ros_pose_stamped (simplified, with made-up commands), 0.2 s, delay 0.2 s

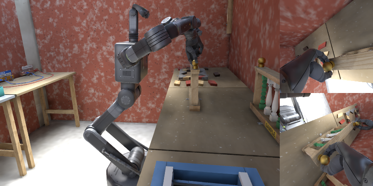R 410 -152 1087, 37 -29 -88, -19 91 -37, 31, tips 14 22 124, 24 69 125, 6 68 125, -10 41 57, -21 41 52. L 412 244 1087, -46 11 -88, -82 -44 38, 30, tips 16 -24 124, 23 -69 125, 6 -69 125, -10 -41 57, -22 -41 51. Base. Camera 368 -1399 1267, -22 94 -27, 98 21 -6
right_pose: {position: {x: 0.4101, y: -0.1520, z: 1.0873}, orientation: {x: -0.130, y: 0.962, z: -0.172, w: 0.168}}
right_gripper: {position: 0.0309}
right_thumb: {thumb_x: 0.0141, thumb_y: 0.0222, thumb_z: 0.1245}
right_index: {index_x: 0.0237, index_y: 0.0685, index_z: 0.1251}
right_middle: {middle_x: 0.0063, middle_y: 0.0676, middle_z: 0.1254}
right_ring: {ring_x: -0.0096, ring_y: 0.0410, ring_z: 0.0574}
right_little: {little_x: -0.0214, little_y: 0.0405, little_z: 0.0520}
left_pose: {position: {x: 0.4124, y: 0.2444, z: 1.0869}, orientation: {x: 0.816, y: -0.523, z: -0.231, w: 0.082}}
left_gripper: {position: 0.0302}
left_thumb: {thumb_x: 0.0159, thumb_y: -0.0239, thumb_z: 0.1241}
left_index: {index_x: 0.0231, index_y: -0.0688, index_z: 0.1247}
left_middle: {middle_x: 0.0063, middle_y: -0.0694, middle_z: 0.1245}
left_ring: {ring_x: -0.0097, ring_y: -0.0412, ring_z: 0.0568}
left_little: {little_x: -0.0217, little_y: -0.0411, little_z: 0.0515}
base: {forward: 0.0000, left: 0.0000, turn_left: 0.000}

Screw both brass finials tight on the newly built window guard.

right_pose: {position: {x: 0.4104, y: -0.1490, z: 1.0879}, orientation: {x: 0.329, y: 0.913, z: -0.232, w: 0.070}}
right_gripper: {position: 0.0159}
right_thumb: {thumb_x: 0.0168, thumb_y: 0.0289, thumb_z: 0.1236}
right_index: {index_x: 0.0237, index_y: 0.0672, index_z: 0.1252}
right_middle: {middle_x: 0.0063, middle_y: 0.0657, middle_z: 0.1247}
right_ring: {ring_x: -0.0103, ring_y: 0.0423, ring_z: 0.0579}
right_little: {little_x: -0.0215, little_y: 0.0409, little_z: 0.0528}
left_pose: {position: {x: 0.4112, y: 0.2427, z: 1.0876}, orientation: {x: 0.517, y: -0.821, z: -0.242, w: -0.023}}
left_gripper: {position: 0.0151}
left_thumb: {thumb_x: 0.0168, thumb_y: -0.0487, thumb_z: 0.1169}
left_index: {index_x: 0.0221, index_y: -0.0578, index_z: 0.1227}
left_middle: {middle_x: 0.0053, middle_y: -0.0573, middle_z: 0.1214}
left_ring: {ring_x: -0.0108, ring_y: -0.0435, ring_z: 0.0555}
left_little: {little_x: -0.0211, little_y: -0.0406, little_z: 0.0518}
base: {forward: 0.0000, left: -0.0001, turn_left: 0.000}
